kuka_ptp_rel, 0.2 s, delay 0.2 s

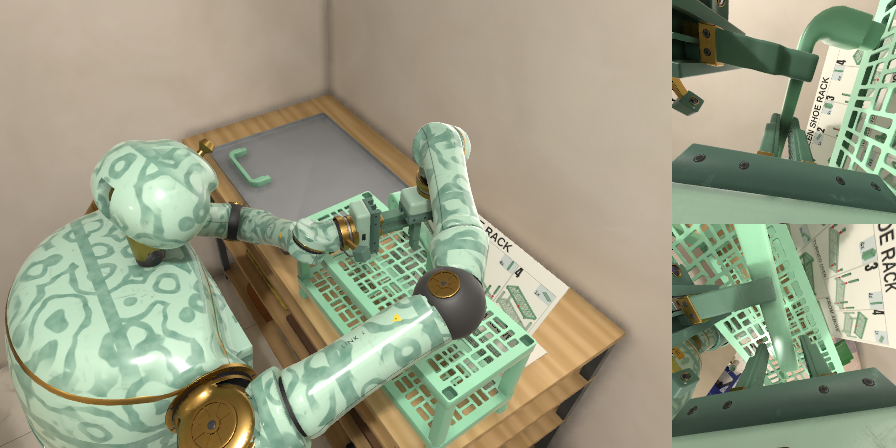R joints 114 12 -94 69 146 -119 22, 539 -53 1144, 0 0 -100, 97 -25 0, 45. L joints 53 21 -61 121 1 -83 -5, 553 17 1142, 97 -25 2, 2 0 -100, 13. Torso joints 340. Base. Camera 25 -543 1825, 39 62 -68, 84 -54 -1

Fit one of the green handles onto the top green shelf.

R: PTP_REL {A1 -0.03, A2 0.08, A3 0.00, A4 0.07, A5 -0.02, A6 0.01, A7 -0.02}
L: GRIP(0.0)
